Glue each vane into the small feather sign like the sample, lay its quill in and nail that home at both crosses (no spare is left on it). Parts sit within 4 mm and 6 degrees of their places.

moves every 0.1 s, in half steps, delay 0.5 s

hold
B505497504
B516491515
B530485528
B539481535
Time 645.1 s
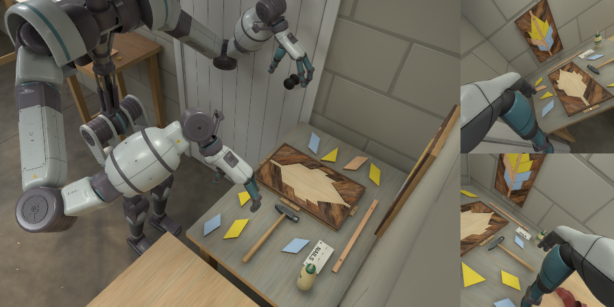C547 R511705400500600500582500442119t521486652i530630654m506630655e389691374 L562686524499600500418499557119t521513652i530370654m506370654e504714607

B539480534
B530484527
B515492514
hold
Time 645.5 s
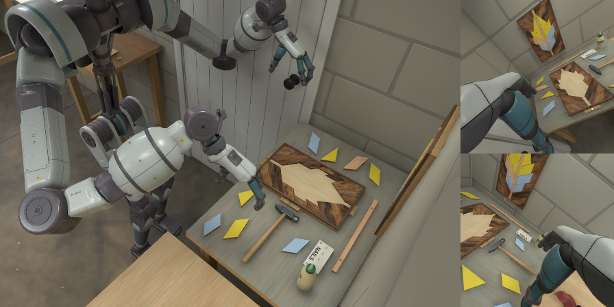C547 R518703400501600499584499446119t521486652i530630654m506630655e398691367 L564686526500600499416500554119t521513652i530370654m506370654e504714605

hold
hold
hold
hold
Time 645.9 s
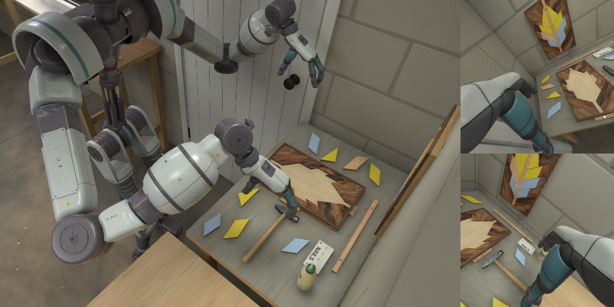C547 R537706394499600500588501453119t521486652i530630654m506630655e418691355 L573687523499600501412499547119t521514652i530370654m506370654e504714600

hold
hold
hold
hold
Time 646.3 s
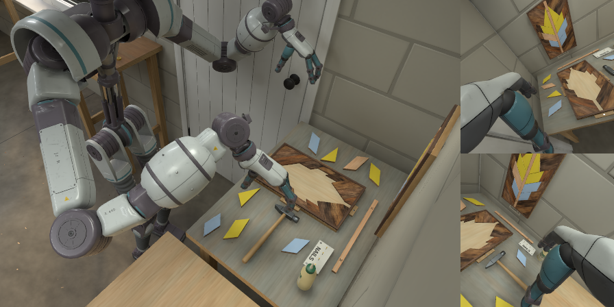C547 R534704397500600499588499453119t521486652i530630654m506630655e417691356 L570686526500600500412500547119t521514652i530370654m506370654e503714601

hold
Li499500500m500504500
Li497500500m500529496
Li494500499m501562475
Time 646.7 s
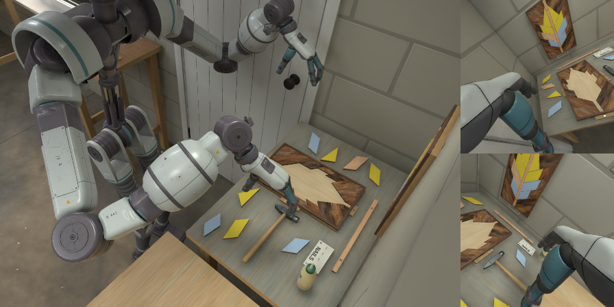C547 R535704397500600500588500453119t521486652i530630654m506630655e417691355 L571686525499600500412499547119t521514652i530370654m506370654e504714601

Li493500499m502562452
Lm502538449
Lm502514470
hold
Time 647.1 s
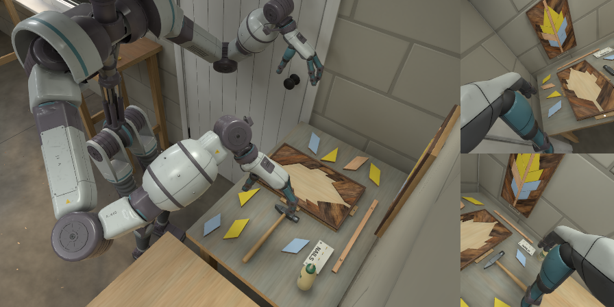C547 R535705396500600500588500453119t521486652i530630654m506630655e417691355 L571686525499600500412499547118t521514652i529370654m506380654e504714601

Lm500502493
hold
hold
hold
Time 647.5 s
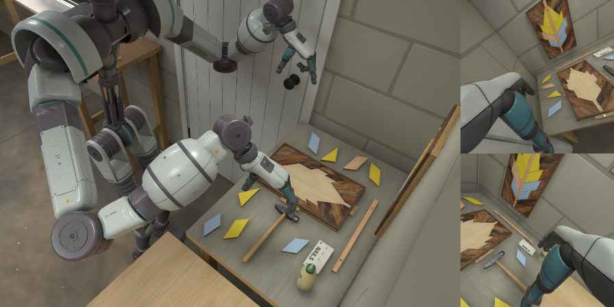C547 R535705397500600500588500453119t521486652i530630654m506630655e417691356 L571686525499600500412499547086t521514652i522371653m508443600e504714601

hold
hold
hold
hold
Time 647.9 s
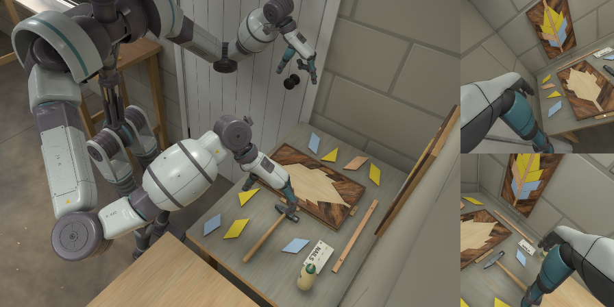C547 R535705397500600500588500453119t521486652i530630654m506630655e417691355 L571686525499600500412499547085t521514652i522371653m508445593e504714601

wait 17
R501506489504506493500t500501500i500499500m500499500 Lt500499500i500505501
R503516480508512485500t500504501i500496501m500496500 Lt500496501i500511502
R502524470511516480500t500507501i500493501m500493500 Lt500493501i500513501
R500526466514518477500t500509501i500491501m500490500 Lt500491501i500512501
R502528466515520475500t500510500i500490500m500489500 Lt500490500i500511500
R502530466515520475500t500510500i500490500m500489500 Lt500490500i500510500
R504530465513520475500t500510500i500491500m500490500 Lt500490500i500511494
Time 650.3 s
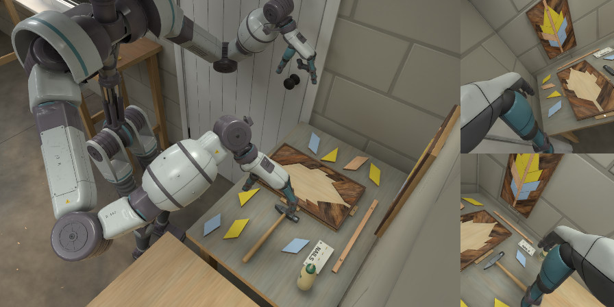C547 R536706395504600502587498450119t521487652i530628654m506630654e414693356 L571686525499600500412499547083t521513652i522374653m508445593e504714601

R504530465513522473500t500506500i500496500m500495500 Lt500489500i501510489
R503532468513522473500t500506500i500496500m500495500 Lt500490499i502509485
R503532468515520473500t499500500i500501500m500499500 Lt500490492i501504492
R504532465515520475500t500508500i500496500m500497500e457534523 Lt502489484i501504492
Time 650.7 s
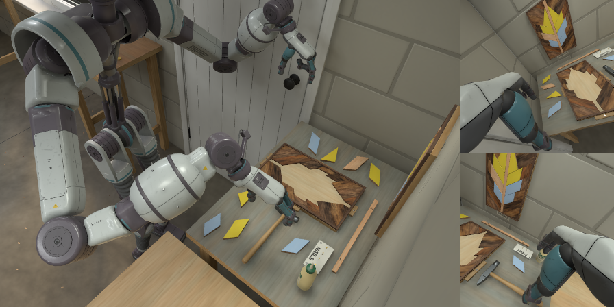C547 R537711389521597510578490438097t522499653i530616655m506617654e402699357 L571686525499600500412500547063t522501653i522391654m508445593e504714601

R505532467513522475500t500501500i500500499m500499500e462536528 Lt502490482i501503495
R504532470513522475500t500501500i500501500 Lt501496490
R504532470513522473500i500499500m500499500 Lt500498497i500499500
R504534470513520473500 Lt500498501i501503499m500500499
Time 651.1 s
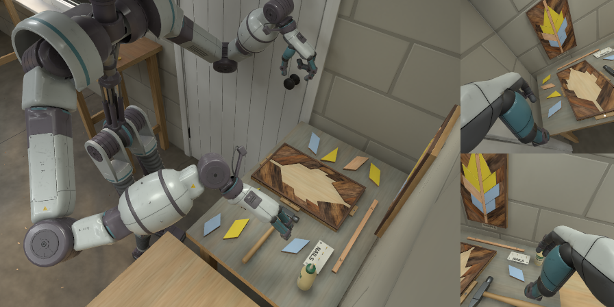C547 R539717382541590516565484426081t522508653i530609655m506609654e391707361 L571686525499600500412499547042t522488652i524405641m508445593e504714601

R505534469513520475500 Lt500500499i500501500m501500500
R505532467515522475500 Lt500499499
R505532469515522475500 Lt500499498m500500501
R506534471513522473500e493554569 Li500499500
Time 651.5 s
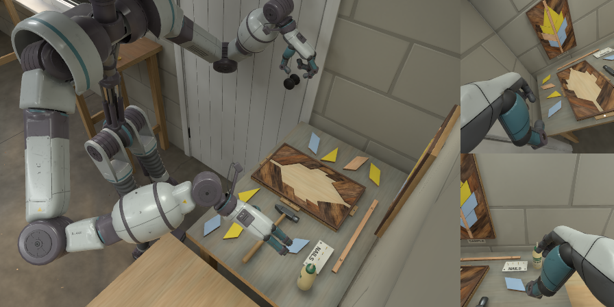C547 R540723374559579518549482415078t521510653i530609655m506608654e383715368 L571686525499600500412500547030t524477635i525408635m508445593e504714601

R506534471513522473500
R505534469513522475500
R508532471513522475500 L500500500
R508532471513522475500
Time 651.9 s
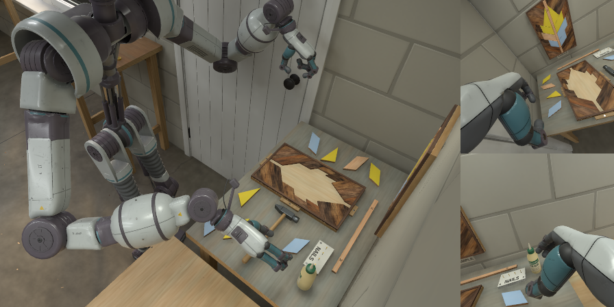C547 R542730367575564516533485407077t521510653i530607655m506607655e379726379 L571686525499600500412500547028t524476635i525409635m509445593e504714601

R507532473513520475500
R506526477511518480500
R504518486508514485500
R504508493
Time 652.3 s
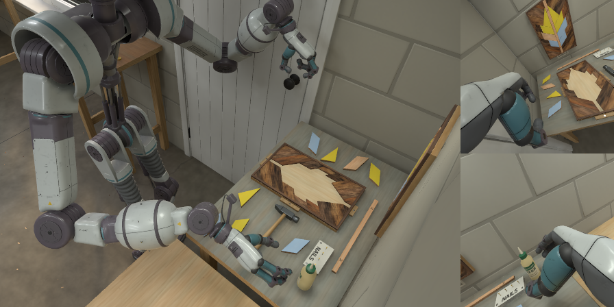C547 R544736360587548510516490402077t521510653i530607655m506607655e380736395 L571686525499600500412499547027t524475633i525408635m508445593e504714601

hold
hold
hold
R520508503e520502503
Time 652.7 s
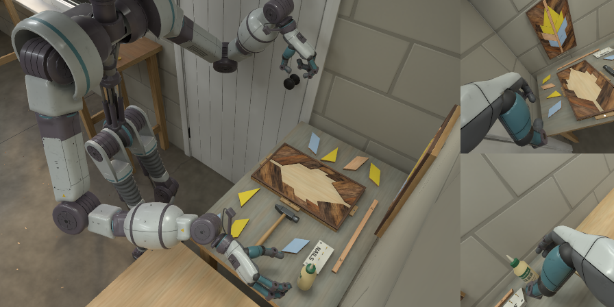C547 R545741355594533502502498400077t521510653i530607655m506607655e385744411 L571686525499600500412499547027t524475633i525408635m508445593e504714601

R540518503e540502509
R555522502e554502513
R557520502500502500500e556500515
R549518502502502499500
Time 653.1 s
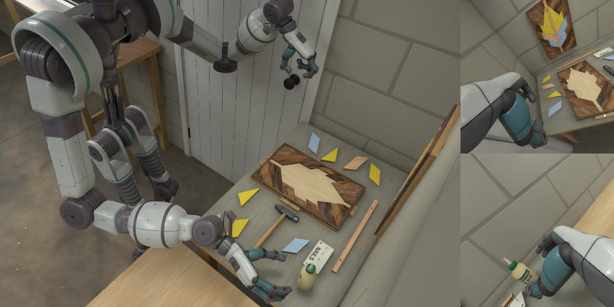C547 R546742354595531500500499400077t521510653i530607655m506607655e385745413 L571686525499600500412499547027t524475633i525408635m508445593e504714601

R540508501
R534502500
R529502500
R519500501
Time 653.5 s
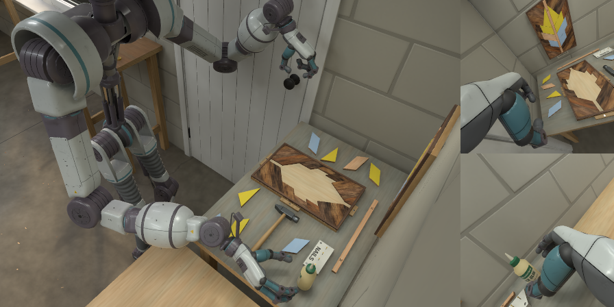C547 R554745355595531500500499400077t521510653i530607655m506607655e396745415 L571686525499600500412499547027t524475633i525408635m508445593e504714601

R506500500
hold
Rt500501500i500498500m500498500
Rt500505500i500495500m500495500
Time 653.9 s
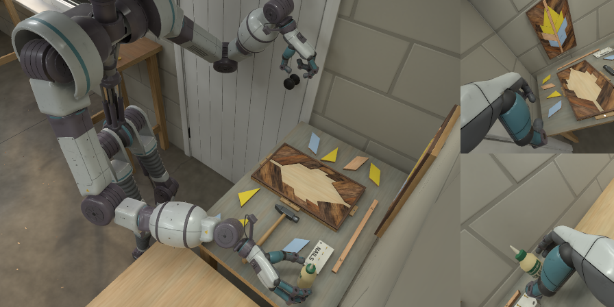C547 R563748355595531500500500400077t521510653i530607655m506607655e404745417 L571686525499600500412499547027t524475633i525408635m508445593e504714601

Rm500495500
Rt500504500i500495500m500495500
Rt500504500i500495500m500495500
Rt500504500i500495500m500495500
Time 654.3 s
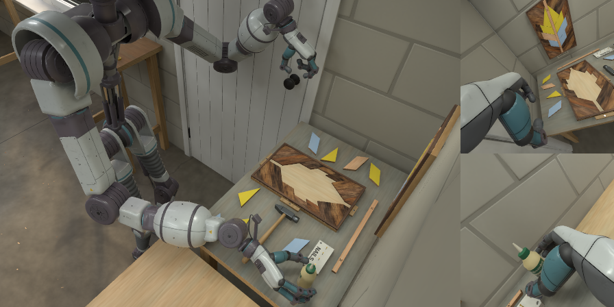C547 R565748355595531500500500400077t521510653i530607655m506607655e405744417 L571686525499600500412499547027t524475633i525408635m508445593e504714601

Rt500504500i500495500m500495500
Rt500504500i500495500m500495500
Rt500504500i500495500m500495500
Rt500504500i500495500m500495500
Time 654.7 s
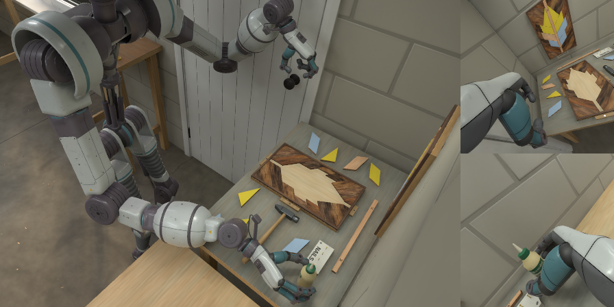C547 R565748355595531500500500400066t521514653i530601655m506601655e405744417 L571686525499600500412499547027t524475633i525408635m508445593e504714601

Rt500504500i500495500m500495500
Rt500504500i500495500m500495500
Rt500504500i500495500m500495500
Rt500504500i500495500m500495500
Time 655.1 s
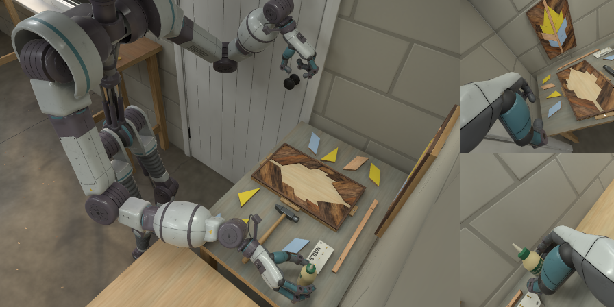C547 R564748355595531500500500400054t521519653i530594655m506594655e405744417 L571686525499600500412499547027t524475633i525408635m508445593e504714601

Rt500501500i500495500m500499500
Rt500503499i500498499m500499499
Rt500510498i500495498m500497498
Rt501517497i500491498m500495499
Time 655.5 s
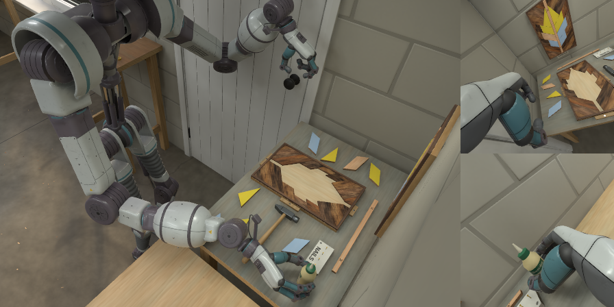C547 R564748355595531500500500400044t521524653i530588655m506588655e405744417 L571686525499600500412499547027t524475633i525408635m508445593e504714601

Rt501518497i500489498m500494499
hold
Rt501517497i500488497m500493498
hold
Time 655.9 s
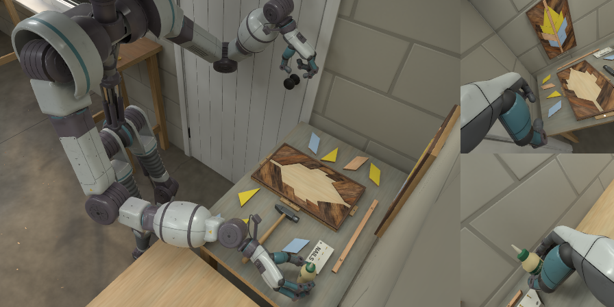C547 R565748355595531500500500400040t521525653i530585654m506586654e405744417 L571686525499600500412499547027t524475633i525408635m508445593e504714601

hold
R501474502
R504450505498500501500e499492477
R507440510495500504500
R509450516490500509500
R511460522484498515500
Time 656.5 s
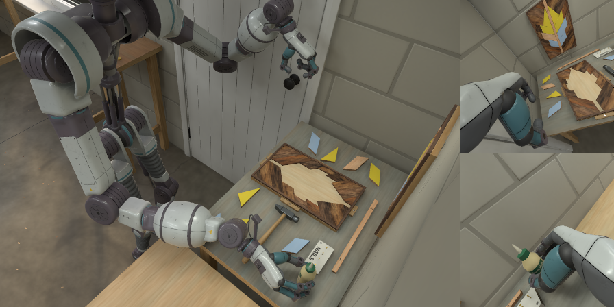C547 R565748355595531500500500400037t521527653i530584654m506585654e405744417 L571686525499600500412499547027t524475633i525408635m508445593e504714601

R514466525477498521500
R516472525474500524500e518486476
R517474528472498525500
R517476530472498525500
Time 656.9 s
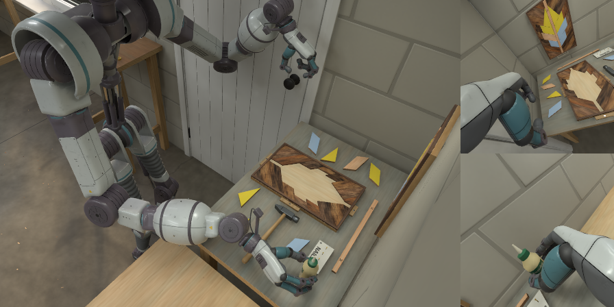C547 R565738356595533499499497400037t521527653i530584654m506585654e406743414 L571686525499600500412499547027t524475633i525408635m508445593e504714601

R518476532473498523500t502518496
R518476534473498523500
R518476532474498524500
R518476532474500524500e533484486
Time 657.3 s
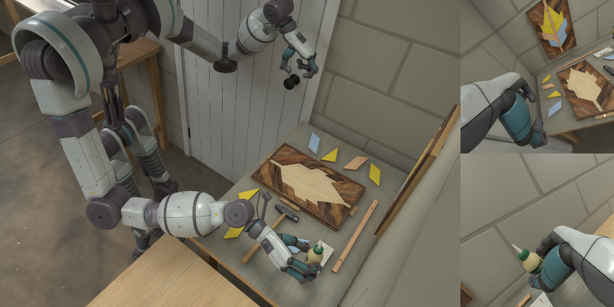C547 R568732361588546492501480402037t521527653i530584654m506585654e409740409 L571686525499600500412499547027t524475633i525408635m508445593e504714601

R520476532474500524500e533482486
R520480534474498524500e535484492
R521482535473498523500e534484496
R522488537474498524500e535486498
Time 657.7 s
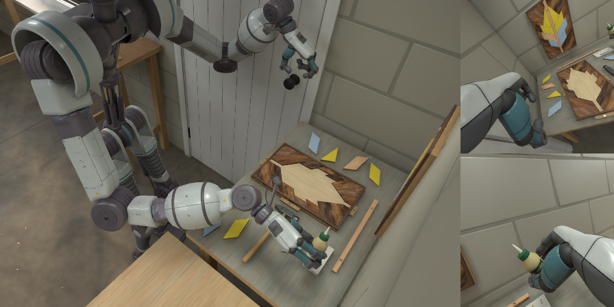C547 R571727368579558482508461408037t521527653i530584654m506585654e415738407 L571686525499600500412499547027t524475633i525408635m508445593e504714601

R522488539474498524500e538486501
R522492539474500524500e538486503
R523494541473500523500e539484505
R525496543473498523500
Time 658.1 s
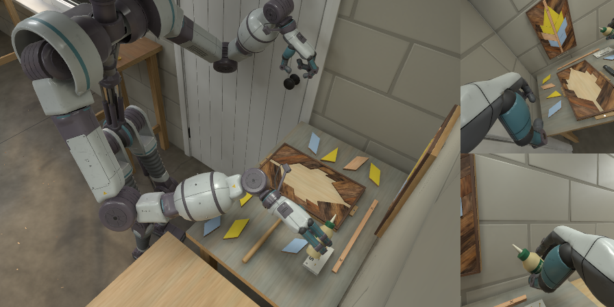C547 R575723374568567470516446418037t521527653i530584654m506585654e423734406 L571686525499600500412499547027t524475633i525408635m508445593e504714601

R526502545474498524500
R523506541476498526500
R522506539477498528500
R520504534479496529500
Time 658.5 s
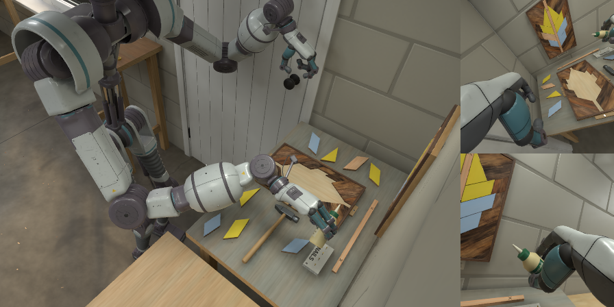C547 R579721382556570456527434430037t521527653i530584654m506585654e431731406 L571686525499600500412499547027t524475633i525408635m508445593e504714601

R517506528484496530500
R516506525484496532500e534480502
R516506526484496532500e536478502
R518506526484496532500
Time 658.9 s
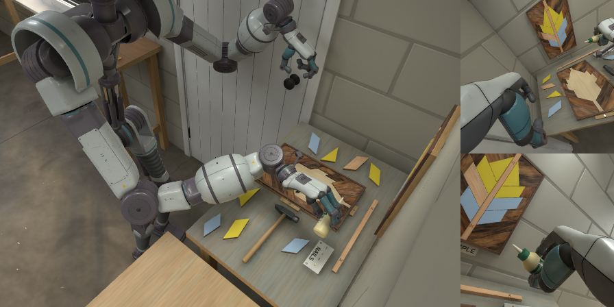C547 R583722391544569443541428444037t521527653i530584654m506585654e439728409 L571686525499600500412499547027t524475633i525408635m508445593e504714601

R516510526484496532500
R517508528484496532500
R516510526484496532500
R519510528484496532500
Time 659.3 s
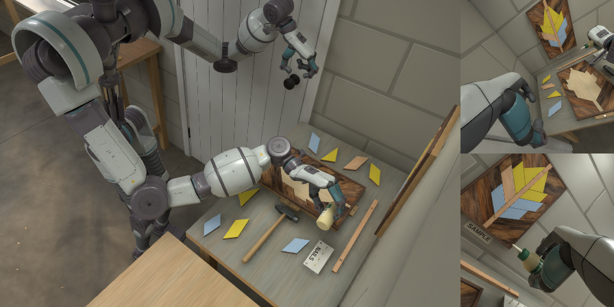C547 R587723396529569434558432455037t522527653i530584654m506585654e447724410 L571686525499600500412499547027t524475633i525408635m508445593e504714601

R517514528484496532500
R517514530484496532500
R517514530484496532500
R517514528484496532500
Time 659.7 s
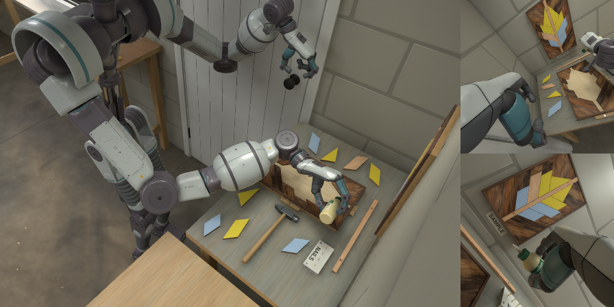C547 R590725402515565426574443464037t522527653i530584654m506585654e454720414 L571686525499600500412499547027t524475633i525408635m508445593e504714601

R517516530486496531500e538472522
R517518530486496531500e541464517
R517518530484496532500e544456514
R517520530484496532500e544454516
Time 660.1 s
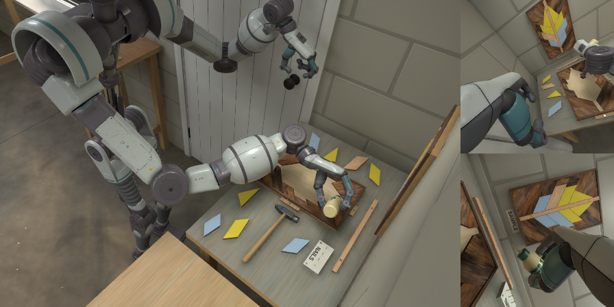C547 R593728408502558418587458473037t522527653i530584654m506585654e462716419 L571686525499600500412499547027t524475633i525408635m508445593e504714601

R517520528486496529500e543458518
R513516523490496524500e535466519
R510512518494498516500e526474517
R505504509497500509500e515486510
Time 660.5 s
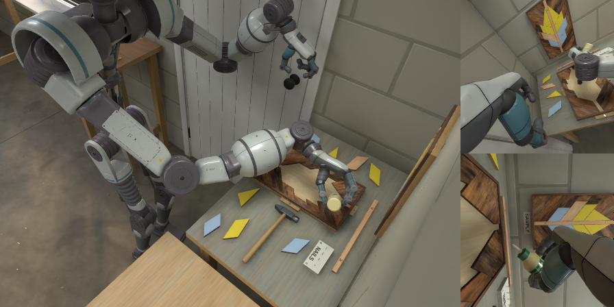C547 R596731414492546412595477479037t522527653i530584654m506585654e470708423 L571686525499600500412499547027t524475633i525408635m508445593e504714601

Re505496503
hold
R501494498
hold
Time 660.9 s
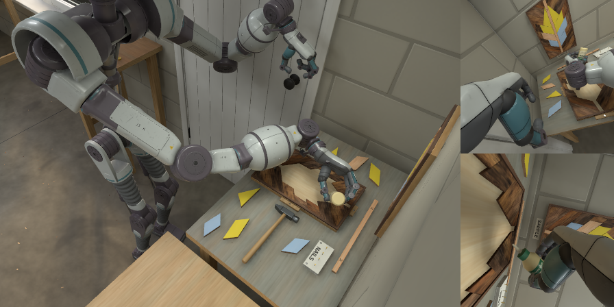C547 R599735419486534407598494483037t522527653i530584654m506585654e478700427 L571686525499600500412499547027t524475633i525408635m508445593e504714601

hold
hold
R500500500
hold
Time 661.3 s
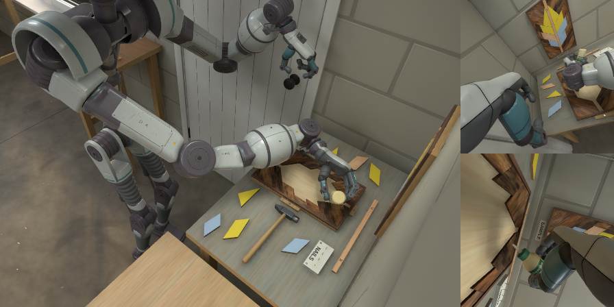C547 R599735420485533407599496483037t522527653i530584654m506585654e479700428 L571686525499600500412500547027t524475633i525408635m508445593e504714601

hold
hold
R501510502
R501520502e502496501
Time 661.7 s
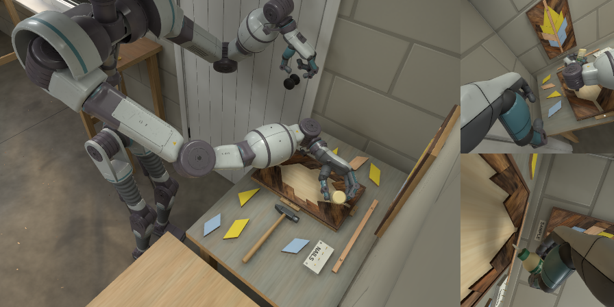C547 R599735420485533407599497483037t522527653i530584654m506585654e479700428 L571686525499600500412499547027t524475633i525408635m508445593e504714601

R501526502500498500500e504494499
R497520503e502494493
R477514513e496494478
R453506524e490496459
R441500532e483506457
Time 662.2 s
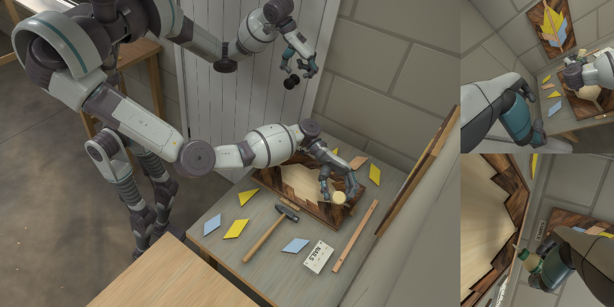C547 R599737420485533407599497483037t522527653i530584654m506585654e479700429 L571686525499600500412499547027t524475633i525408635m508445593e504714601

R437500535e476518469
R439500541500502500500e476522482
R440498545e481520491
R441502549
